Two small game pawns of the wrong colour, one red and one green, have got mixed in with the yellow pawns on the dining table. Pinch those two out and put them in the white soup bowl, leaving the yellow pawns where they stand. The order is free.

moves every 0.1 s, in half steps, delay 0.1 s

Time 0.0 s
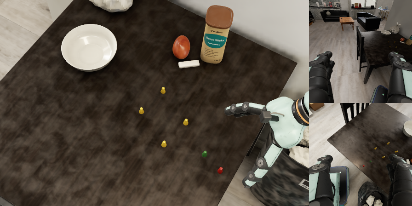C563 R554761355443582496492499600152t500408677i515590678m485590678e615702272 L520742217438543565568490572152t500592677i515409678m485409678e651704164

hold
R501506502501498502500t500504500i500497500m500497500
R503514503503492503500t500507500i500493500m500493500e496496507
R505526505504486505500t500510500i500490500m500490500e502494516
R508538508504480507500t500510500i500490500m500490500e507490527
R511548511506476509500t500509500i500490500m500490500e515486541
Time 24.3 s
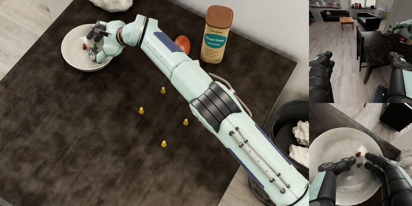C563 R453821475439571536520470593025t500475676i515523678m485523678e538750375 L520742217438543565568490572152t500592677i515409678m485409678e651704164

R511442493m500501500
R516436489t500497500i500504500m500504500
R523438485t500493500i500507500m500507500
R534438480501500502500t500490500i500510500m500510500
R546438471501500504500t500489500i500511500m500511500
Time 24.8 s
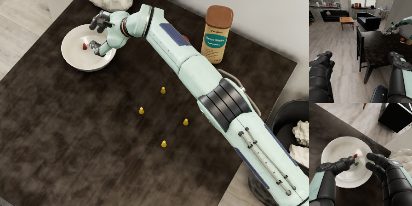C563 R459805471438570537520469593041t500467676i515531678m485531678e543738371 L520742217438543565568490572152t500592677i515409678m485409678e651704164

R559438465504500505500t500489500i500512500m500512500
R568440461504500505500t500489500i500512500m500512500e564416462
R568446461502500506500t500489500i500512500m500512500
R563452464501500504500t500492500
R550462470503500503500t500495500
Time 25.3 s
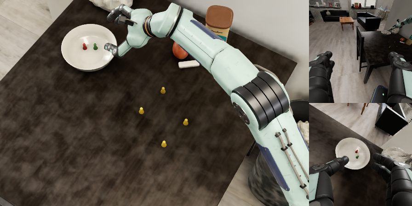C563 R476790461435565539523468592072t500452676i515547678m485547678e561717362 L520742217438543565569490572152t500592677i515409678m485409678e651704164

R536472480
R520484488
R509494495
hold
hold
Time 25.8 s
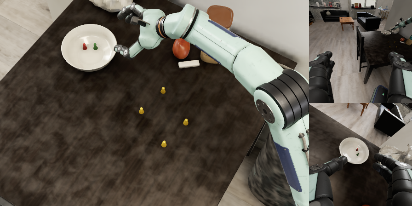C563 R480787459434565539523467592074t500451676i515547678m485547678e567712359 L520742217438543565568490572152t500592677i515409678m485409678e651704164

hold
hold
hold
hold
hold
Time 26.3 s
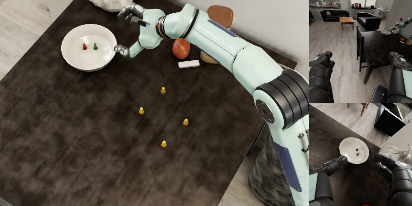C563 R480787459434565539522467592074t500451676i515547678m485547678e567712359 L520742217438543565568490572152t500592677i515409678m485409678e651704164

hold
hold
hold
hold
hold
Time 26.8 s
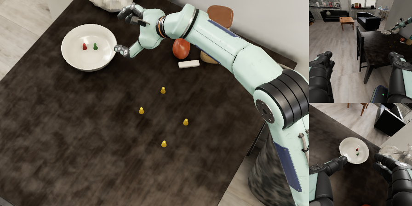C563 R480787459434565539522467592074t500451676i515547678m485547678e567712359 L520742217438543565568490572152t500592677i515409678m485409678e651704164

done
